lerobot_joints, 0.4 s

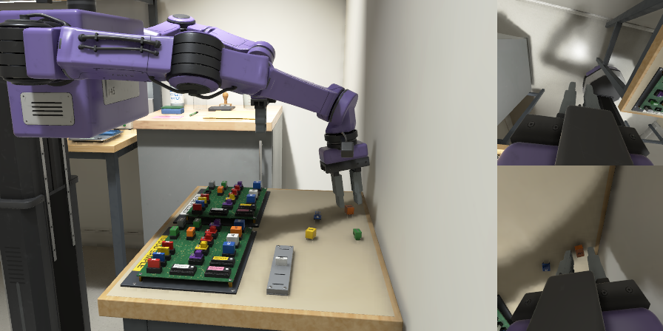R joints 88 1 67 47 -60 -78 -36, 640 -16 37, 16 0 -99, 96 25 15, 29. L joints 164 75 7 123 71 88 -171, 402 365 128, 1 0 -100, 0 -100 0, 19. Torso joints 741. Base. Camera 560 -996 357, -14 96 -24, 99 14 -1
{"right_j1.pos": 88.4, "right_j2.pos": 0.7, "right_j3.pos": 67.4, "right_j4.pos": 47.3, "right_j5.pos": -60.2, "right_j6.pos": -78.0, "right_j7.pos": -35.5, "right_grip.pos": 31, "left_j1.pos": 164.0, "left_j2.pos": 75.2, "left_j3.pos": 6.9, "left_j4.pos": 123.0, "left_j5.pos": 70.8, "left_j6.pos": 88.3, "left_j7.pos": -171.0, "left_grip.pos": 20, "t1.pos": 740.7, "forward.pos": 0.0, "left.pos": 0.0, "turn_left.pos": 0.0}

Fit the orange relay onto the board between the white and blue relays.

{"right_j1.pos": 86.5, "right_j2.pos": -0.6, "right_j3.pos": 66.7, "right_j4.pos": 44.8, "right_j5.pos": -60.7, "right_j6.pos": -76.5, "right_j7.pos": -37.0, "right_grip.pos": 0, "left_j1.pos": 164.1, "left_j2.pos": 75.2, "left_j3.pos": 6.9, "left_j4.pos": 123.0, "left_j5.pos": 70.8, "left_j6.pos": 88.3, "left_j7.pos": -171.0, "left_grip.pos": 20, "t1.pos": 740.8, "forward.pos": 0.0, "left.pos": 0.0, "turn_left.pos": 0.0}
